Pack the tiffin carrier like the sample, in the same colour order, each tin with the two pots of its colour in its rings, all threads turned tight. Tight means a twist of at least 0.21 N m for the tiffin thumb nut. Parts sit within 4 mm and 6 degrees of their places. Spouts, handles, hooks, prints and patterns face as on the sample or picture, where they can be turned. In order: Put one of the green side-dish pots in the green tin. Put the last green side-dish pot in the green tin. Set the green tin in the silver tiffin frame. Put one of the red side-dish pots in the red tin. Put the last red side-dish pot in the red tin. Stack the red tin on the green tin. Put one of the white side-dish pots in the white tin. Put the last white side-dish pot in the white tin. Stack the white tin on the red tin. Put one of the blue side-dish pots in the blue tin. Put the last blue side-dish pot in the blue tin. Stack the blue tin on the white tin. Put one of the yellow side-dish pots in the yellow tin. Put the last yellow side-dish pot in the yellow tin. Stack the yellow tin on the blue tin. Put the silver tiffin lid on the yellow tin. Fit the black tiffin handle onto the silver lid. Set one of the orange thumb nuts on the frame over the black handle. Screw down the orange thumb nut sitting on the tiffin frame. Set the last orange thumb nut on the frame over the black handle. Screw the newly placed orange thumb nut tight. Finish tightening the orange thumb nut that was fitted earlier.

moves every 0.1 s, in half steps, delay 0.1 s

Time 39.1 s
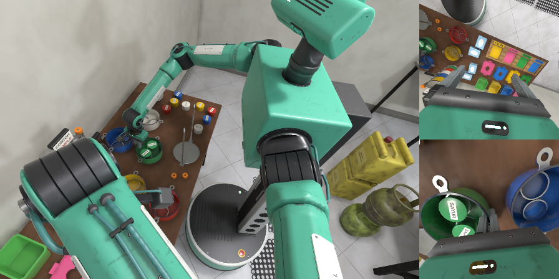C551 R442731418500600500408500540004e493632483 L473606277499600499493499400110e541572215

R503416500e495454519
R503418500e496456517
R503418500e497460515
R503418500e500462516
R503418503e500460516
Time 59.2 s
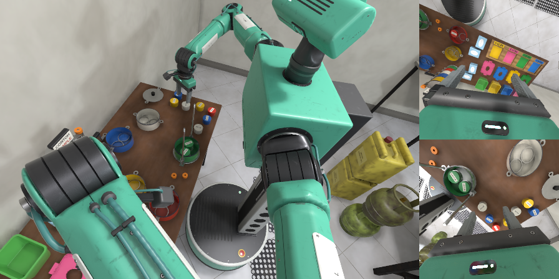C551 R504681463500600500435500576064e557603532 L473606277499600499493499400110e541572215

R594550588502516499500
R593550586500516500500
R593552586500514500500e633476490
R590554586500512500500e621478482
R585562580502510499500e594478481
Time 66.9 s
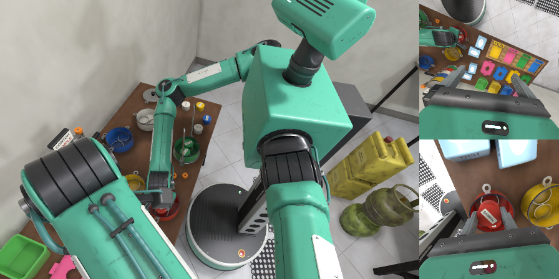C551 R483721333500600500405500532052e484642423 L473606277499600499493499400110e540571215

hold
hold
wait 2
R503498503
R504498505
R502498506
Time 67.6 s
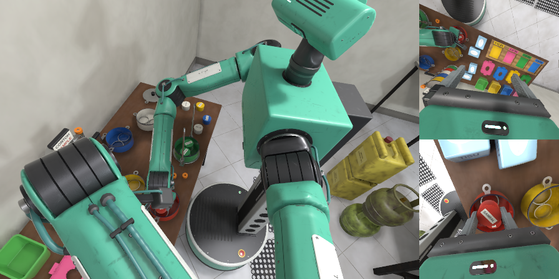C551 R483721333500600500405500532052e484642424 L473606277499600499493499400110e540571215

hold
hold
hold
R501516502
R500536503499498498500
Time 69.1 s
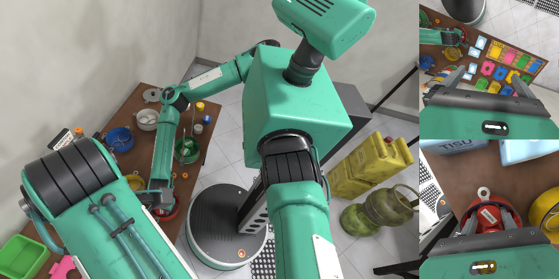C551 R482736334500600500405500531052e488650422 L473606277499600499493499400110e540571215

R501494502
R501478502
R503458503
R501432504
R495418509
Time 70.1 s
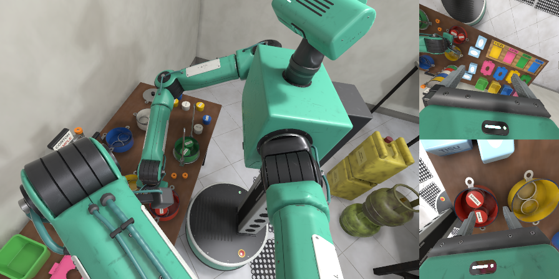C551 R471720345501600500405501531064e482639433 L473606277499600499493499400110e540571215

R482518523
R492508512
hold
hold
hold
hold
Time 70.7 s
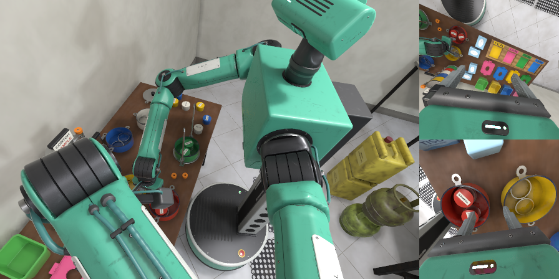C551 R469722347501600500405500531064e483640435 L473606277499600499493499400110e540572215

hold
hold
R503498500
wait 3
R501500502500500500460
R501502502500500500460
R503502500500500500465
R503506500
R503524500
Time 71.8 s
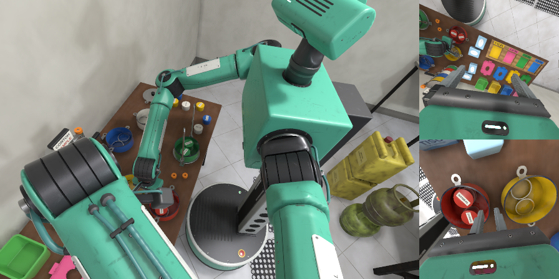C551 R469723347501600500405501531021e483641435 L473606277499600499493499400110e540572215

R502544499498502501500
R502556499
R502556499
R501544502
R503530503
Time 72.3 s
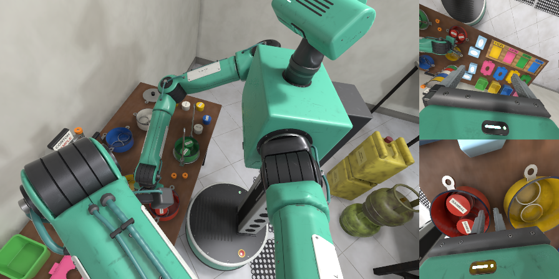C551 R469736346500600500405501532021e486647432 L473606277499600499493499400110e540572215

R501514502
hold
hold
hold
R503498503500500500492
hold
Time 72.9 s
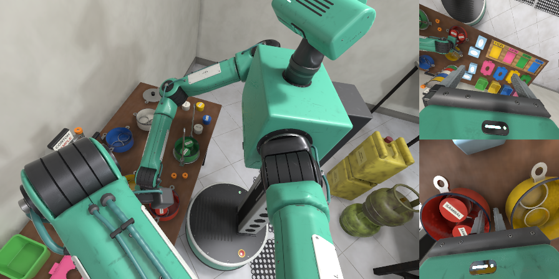C551 R469738346500600500405500532021e487648431 L473606277499600499493499400110e540572215

hold
R501498502501500502495
hold
R503498500500500500497
hold
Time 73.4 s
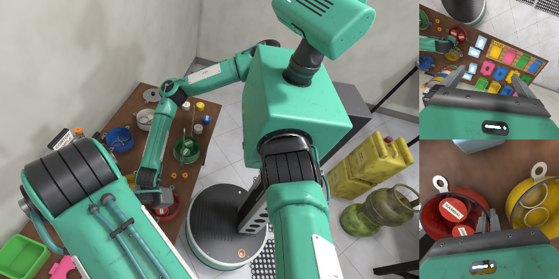C551 R469738346500600500405500532004e487648431 L473606277499600499493499400110e540572215

R501498502
R501486502
R501468502498500501497
R503446500
R503428500
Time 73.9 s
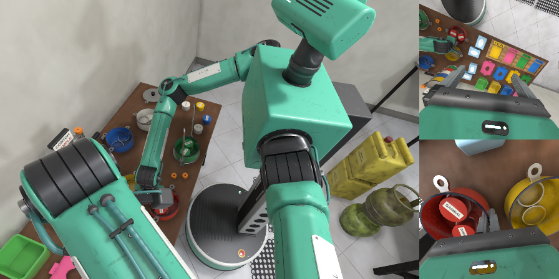C551 R470733346499600500405499532004e485646433 L473606277499600499493499400110e540572215

R501418502
R503418503
R504422502
R503422500
R503420500
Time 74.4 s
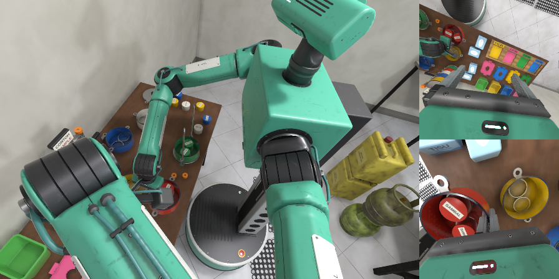C551 R469713346499600500405499532004e481636436 L473606277499600499493499400110e540572215

R503420503
R504422505
R505422509
R507420515
R509422524
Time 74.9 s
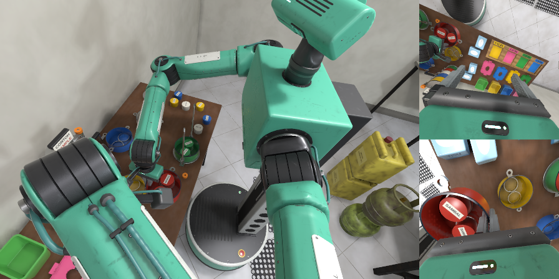C551 R470690348499600500405499532004e477625440 L473606277499600499493499400110e540572215

R511422532
R514424545500498497500
R518422558500496497500
R522424573
R526426588500496500500
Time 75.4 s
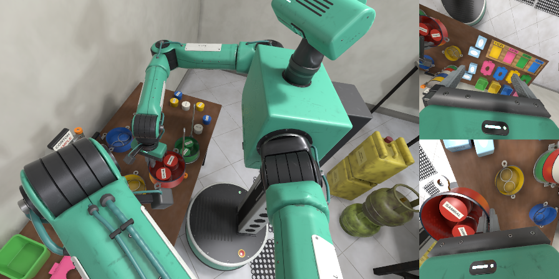C551 R474671363500600500405500530004e477615453 L473606277499600499493499400110e540572215

R529432601
R533436611502496499500e530456605
R533438614500496497500
R533440614500496497500
R534442615502496499500
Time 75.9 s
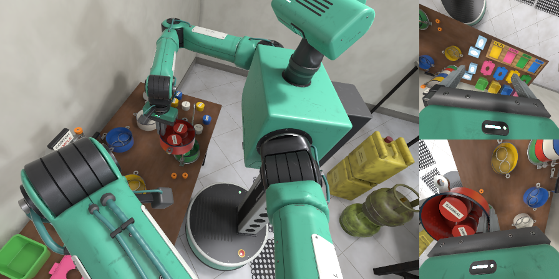C551 R481655391499600500403500526004e486605481 L473606277499600499493499400110e541572215

R534446615
R535456617500498497500
R533480611500498497500
R527510598
R520536574
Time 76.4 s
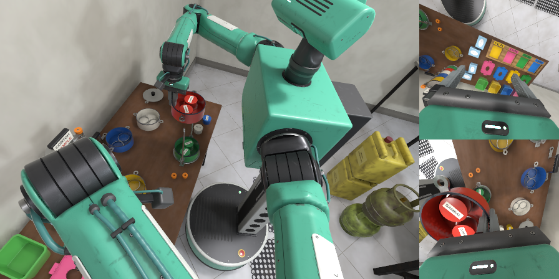C551 R489650418499600500403499524004e506601507 L473606277499600499493499400110e541572215

R514552545e545522535
R508552522e523520515
R504542507e509520505
R503526503e504514502
R504510502
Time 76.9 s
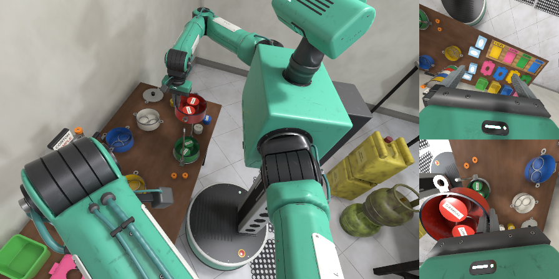C551 R490661423500600500403500524004e513607512 L473606277499600499493499400110e541572215

R504500502
hold
hold
hold
R500510500499500498500
R500524500497500497500
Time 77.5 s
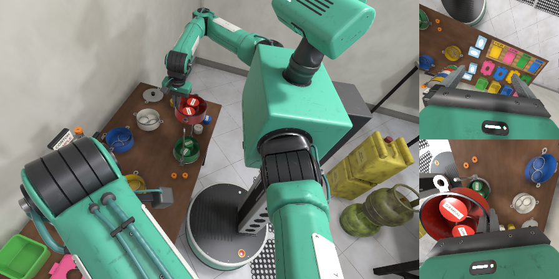C551 R490662423500600500403500524004e513607512 L473606277499600499493499400110e541572215

R502536499
R503538500
R503532500500498497500
R503522500
R503510500
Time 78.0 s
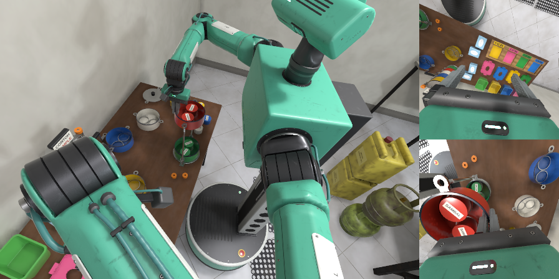C551 R490672422502600500403502523004e513612512 L473606277499600499493499400110e541572215

hold
hold
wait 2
R504508502
R504518502500502500500
R503528503
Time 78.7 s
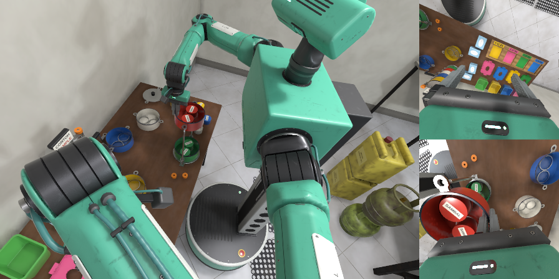C551 R490675423501600500403501524004e514613512 L473606277499600499493499400110e541572215

R503534500
R503544500
R503552500
R503556500e500520497
R503556500
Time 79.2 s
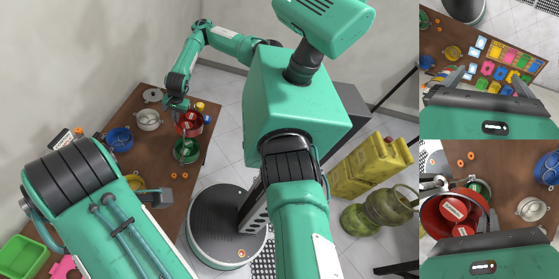C551 R490687423501600500403501524004e514619511 L473606277499600499493499400110e541572215

R503554500
R504556502499500498500
R501556502
R504556502
R503556500
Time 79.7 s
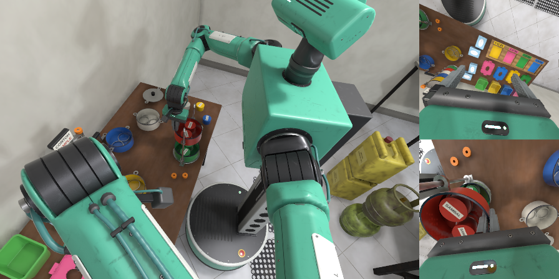C551 R490703423501600500403501524004e515626509 L473606277499600499493499400110e541572215

R503554500
R503554500
R503554500
R503550500e497518490
R503544500
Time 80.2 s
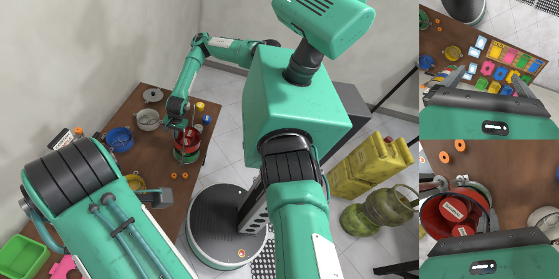C551 R490719423501600500403501524004e516633507 L473606277499600499493499400110e541572215

R501534502
R503522500
R504510502
hold
hold
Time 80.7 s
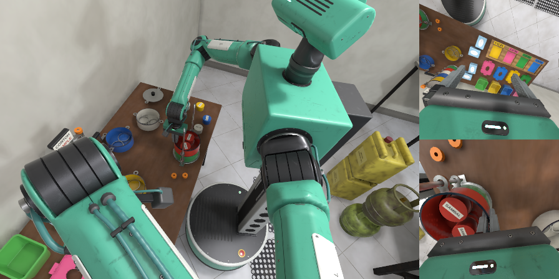C551 R490723422501600500403501524004e515636505 L473606277499600499493499400110e541572215

R501500502
hold
hold
R501500502498500501540
R501496502498500501540
R501474502500500500540
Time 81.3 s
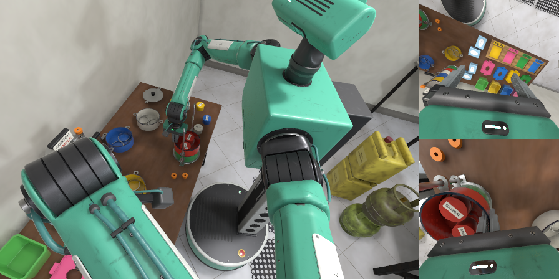C551 R490723423501600499403501524038e516636506 L473606277499600499493499400110e540572215

R501446502500500500537
R501414507500498500500
R502390514500494500500
R496374529500490500500e511426535
R495370544500484500500
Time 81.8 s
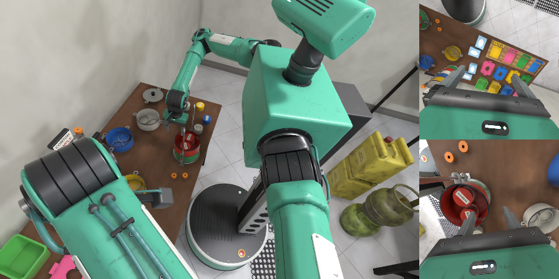C551 R489700426500600499402500520064e517624512 L473606277499600499493499400110e541572215

R495370556500480500500
R502374568502478499500
R517388585502476499500
R534408602500474500500
R552442615500474500500
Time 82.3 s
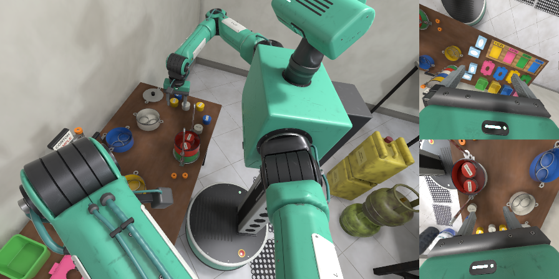C551 R491670445500600499400500500064e537606526 L473606277499600499493499400110e541572215

R567474621502472499500
R579510616502472499500
R583540602500472500500
R578576568501474502500
R564606530503474500500
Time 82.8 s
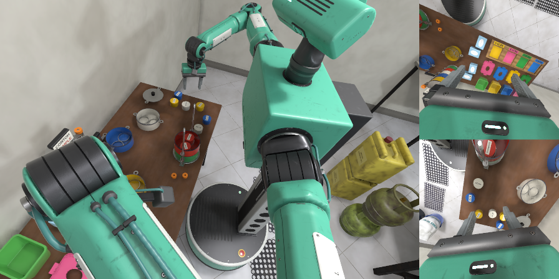C551 R512678472500600500404500473064e577600533 L474606277499600499493499400110e540572215

R546624490502476499500
R533630465500478500500
R527630451500480500500e415546495
R526624450500482500500
R518606459501488502500
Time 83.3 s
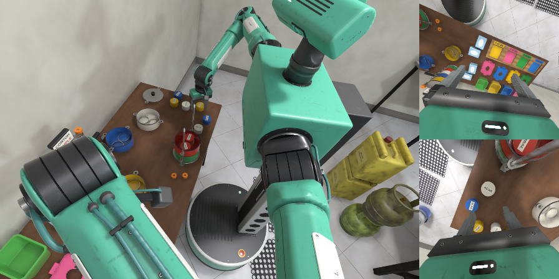C551 R520712463501600500410501456064e563609532 L473606277499600499493499400110e540572215

R516590469
R509564482498498501500
R505544493
R502522499
hold
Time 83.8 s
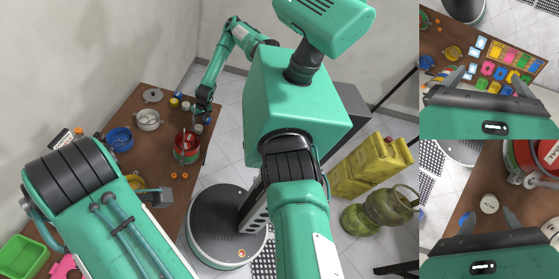C551 R521725460500600500411500454064e554618529 L473606277499600499493499400110e540572215

hold
hold
R503498500
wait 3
R500518500502500499500
R500538500
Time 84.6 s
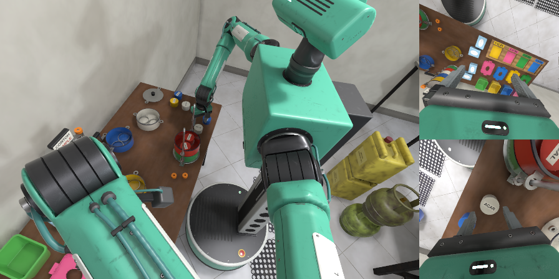C551 R521727460501600500411501454064e553619529 L473606277499600499493499400110e540572215

R502548499
R503546500
R502536499
R502524499
R501512502
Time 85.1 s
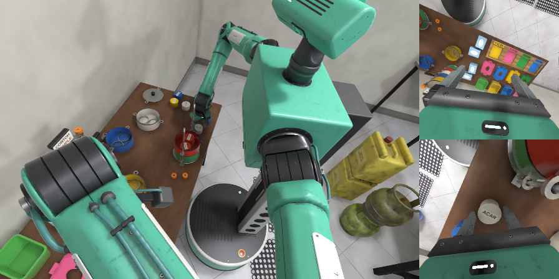C551 R521737459501600501411501454064e549625526 L473606277499600499493499400110e540572215

hold
hold
R502498499
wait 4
R500500500
hold
hold
R502498499
R502498499500502500492
hold
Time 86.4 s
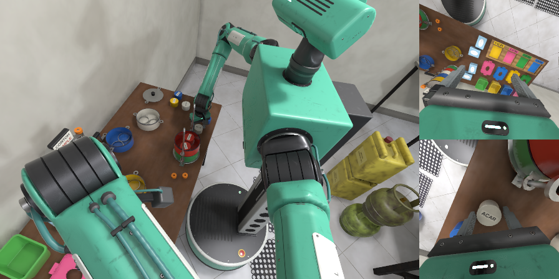C551 R521737459501600500411501455064e549625526 L473606277499600499493499400110e540572215

R503500500500500500492
hold
R503500500500500500492
hold
R501486502e497488503
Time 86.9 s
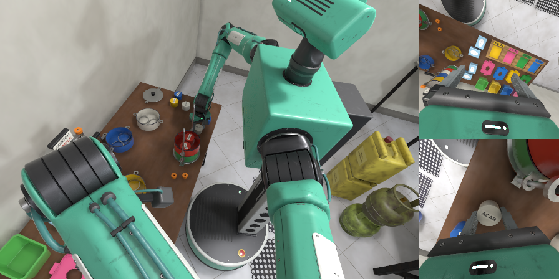C551 R521737459501600501411501455052e549625526 L473606277499600499493499400110e540572215

R501460502
R494430508500498500500
R487404522500492500500
R468394543500484500500
R446402566500476500500
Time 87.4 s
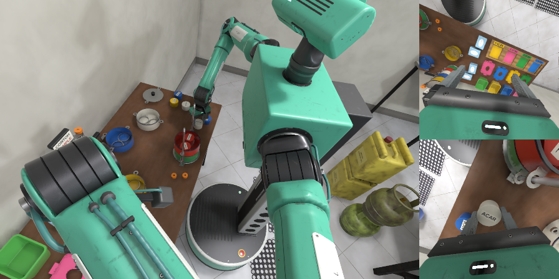C551 R517719464501600500413501450052e557614531 L473606277499600499493499400110e540572215

R417426569500468500500
R388452557500462500500
R369480537501458502500
R359502516501456502500e401514478
R359516500501456502500
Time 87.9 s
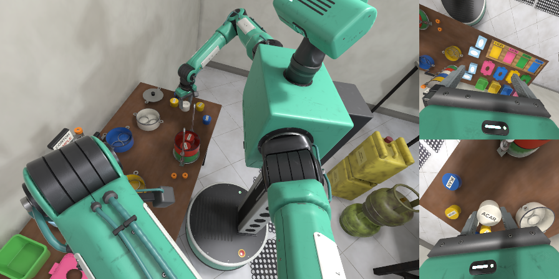C551 R492708476501600500432501427052e550610529 L473606277499600499493499400110e540572215

R360524492501456502500
R365530485501458502500
R368532483500462503500
R379532484500468503500
R396528485500476503500e414522441
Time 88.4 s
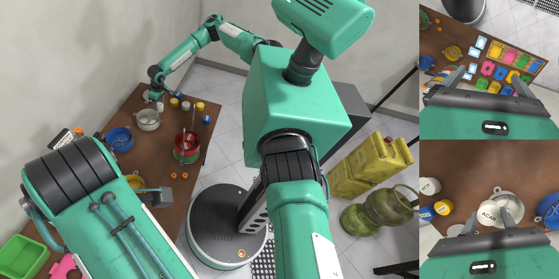C551 R452717473501600500466500406052e522618516 L473606277499600499493499400110e541572215

R420520489501482502500e435518450
R445514494501488502500e455516462
R473510496
R489502499
hold
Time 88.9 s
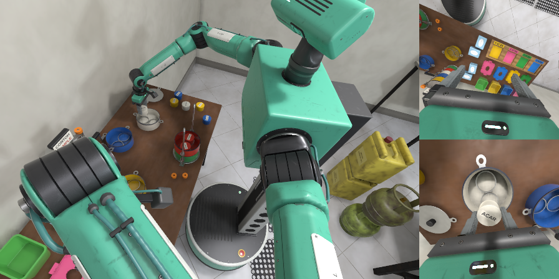C551 R439720470501600500474500403052e511621508 L473606277499600499493499400110e541572215

hold
hold
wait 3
R504498502
hold
R504498502
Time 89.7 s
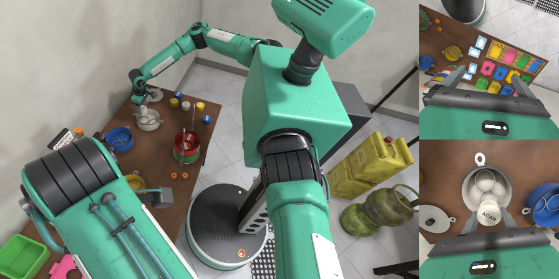C551 R439721471500600500474500403052e512621508 L473606277499600499493499400110e541572215

hold
hold
R502516499
R503536497
R504550499
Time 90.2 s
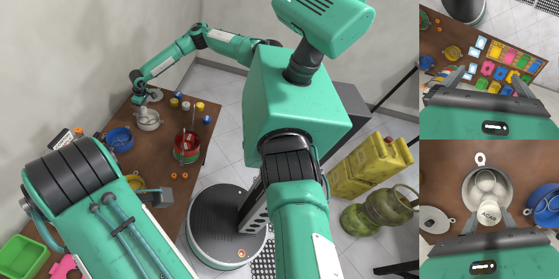C551 R439724471500600500474500403052e511623507 L473606277499600499493499400110e541572215

R503550500500498500500
R502542499
R503530500
R501522502
R503516500
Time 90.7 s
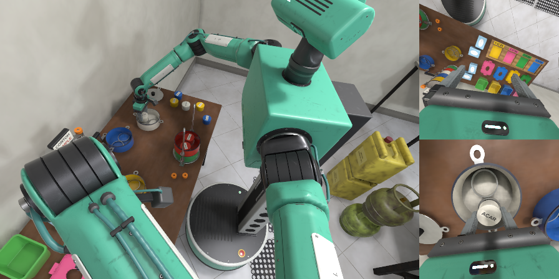C551 R440735471501600500475500403052e510628504 L473606277499600499493499400110e541572215

R501508502
hold
hold
hold
R502498499500500500512
R502494499
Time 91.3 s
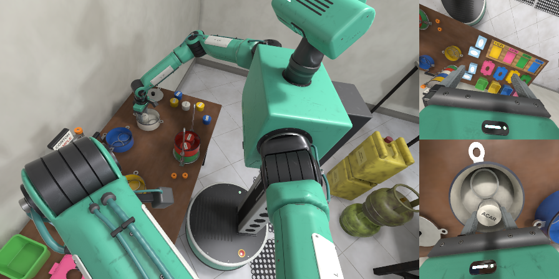C551 R439736471501600500475500403052e509629503 L473606277499600499493499400110e541572215

R503474500
R504448502
R512418508
R527404514500502500500
R558418535500514500500
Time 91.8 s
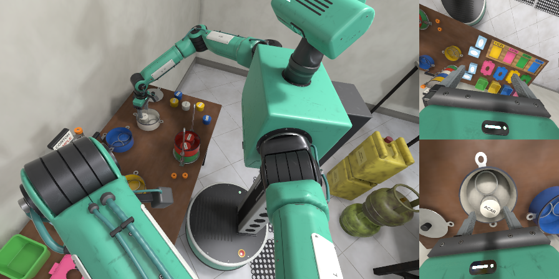C551 R443719473500600500474500404064e514621510 L473606277499600499493499400110e541572215

R588446552499528498500
R611482567499542498500e593472561
R616506570500550500500e597476554
R620522572500558500500
R619528570500562500500
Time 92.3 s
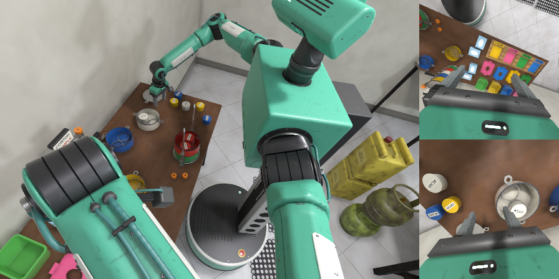C551 R471717490500600500436500423064e538613526 L473606277499600499493499400110e541572215

R617530569499562498500
R612528565499556498500
R597524557500544500500
R580520545500532500500
R558514532500520500500
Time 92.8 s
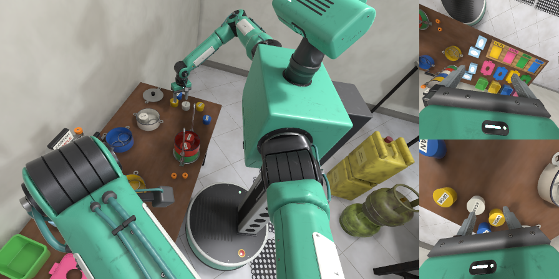C551 R496724505500600500410500456064e561610532 L473606277499600499493499400110e540572215

R539510522500510500500
R520504512500504500500
R508500504
hold
hold
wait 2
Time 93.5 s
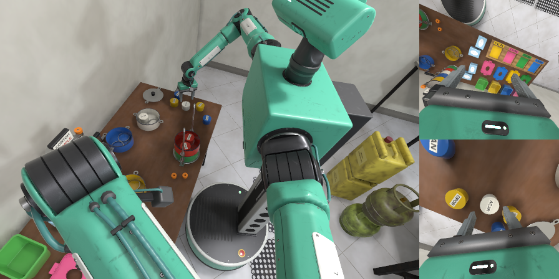C551 R500725507500600500409500459064e565608532 L473606277499600499493499400110e540572215

hold
R500498497
hold
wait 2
R502518499
R502538499
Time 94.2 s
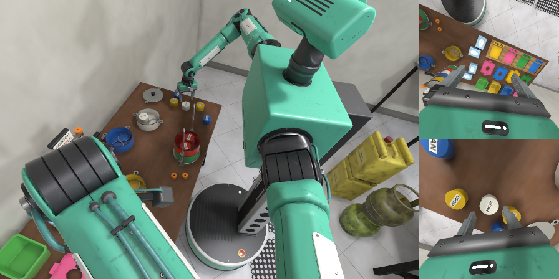C551 R500727507500600500409500458064e564609532 L473606277499600499493499400110e540572215

R500548497
R499546498
R502536499
R502524499500500500500
R502512499
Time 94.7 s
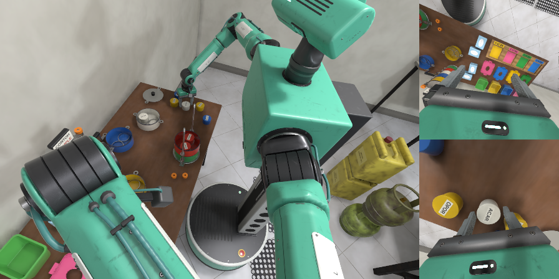C551 R500737507501600500409501459064e558614531 L473606277499600499493499400110e540572215

Re489496499
hold
hold
hold
R503498500500500500492
hold
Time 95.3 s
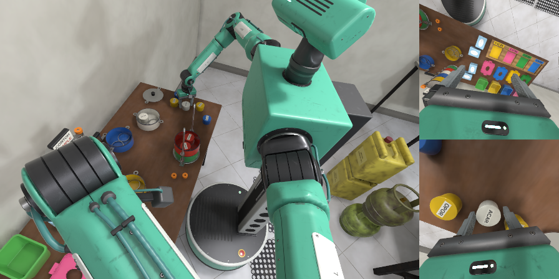C551 R500737507501600500409501458057e557614531 L473606277499600499493499400110e540572215

R503498500500500500492
hold
R502498499500500500492
hold
R502494499
R502474499
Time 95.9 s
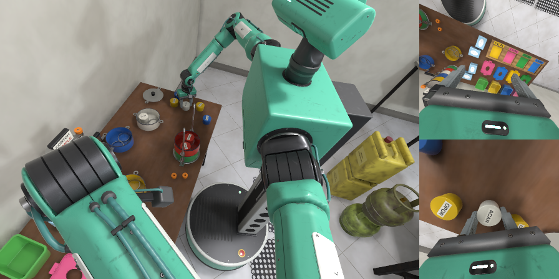C551 R500737507501600500409501458052e557614531 L473606277499600499493499400110e540572215

R497448497
R478428480500492500500
R455420459500480500500
R428434435500460500500
R410454421500440500500
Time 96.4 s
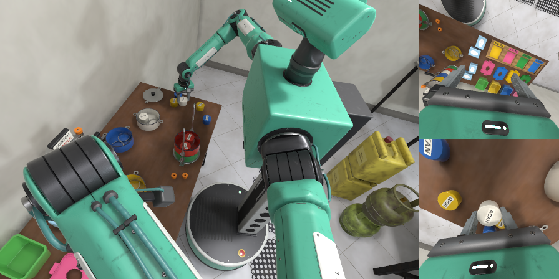C551 R491721499501600500416500445052e557610531 L473606277499600499493499400110e540572215

R400468412501426502500
R399476410501422502500
R400482409501428502500e387514459
R407488414500440500500
R417498426500460503500
